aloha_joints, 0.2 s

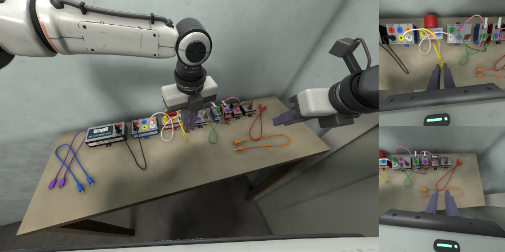R joints 128 77 -114 139 80 -79 62, 411 -290 1036, 47 0 -88, 0 -100 0, 21. L joints 109 9 -103 92 104 -80 100, 438 -13 989, 8 2 -100, 34 -94 1, 11. Torso joints 374. Base. Head -2 50. Camera 147 -3 1339, 65 -3 -76, -4 -100 0
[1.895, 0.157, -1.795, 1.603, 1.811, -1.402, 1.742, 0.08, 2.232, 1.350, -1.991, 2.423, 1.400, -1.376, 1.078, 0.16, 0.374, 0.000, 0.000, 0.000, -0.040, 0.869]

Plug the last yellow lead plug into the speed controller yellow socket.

[1.969, 0.291, -1.836, 1.876, 1.679, -1.350, 1.698, 0.00, 2.233, 1.348, -1.990, 2.423, 1.401, -1.378, 1.080, 0.16, 0.373, 0.000, 0.000, 0.000, -0.040, 0.868]
